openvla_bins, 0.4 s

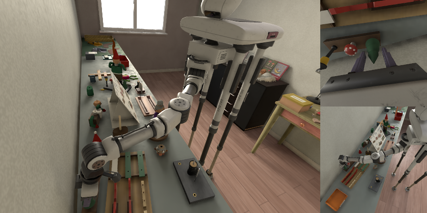R -271 333 589, -32 82 47, 29 56 -78, 47. Base. Camera 716, 9 -83 -55

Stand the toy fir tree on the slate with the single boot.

128 128 128 128 128 128 54 128 128 128
